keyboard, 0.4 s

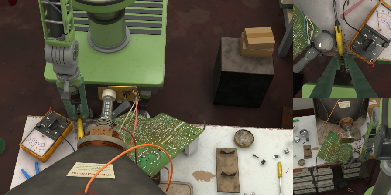R -224 1231 706, 1 100 -3, -99 0 -17, 10. Camera 1255, 0 85 53, 100 0 0

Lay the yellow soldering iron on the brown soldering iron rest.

> r11 w2 x10
